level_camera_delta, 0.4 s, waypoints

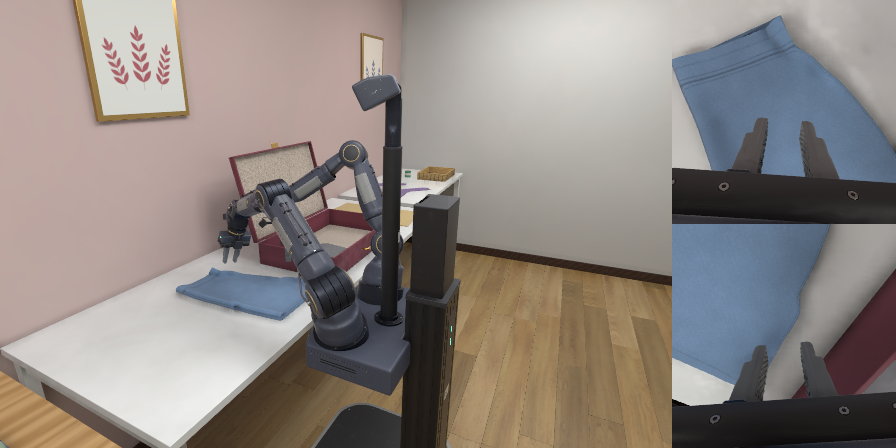R -198 608 1466, 2 100 3, -13 -3 99, 31. L -422 608 1449, -31 94 14, 79 17 59, 30. Base. Camera 1501, -1 31 95, 100 2 0

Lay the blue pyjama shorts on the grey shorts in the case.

R483484494497460501500 L507486396482547488500
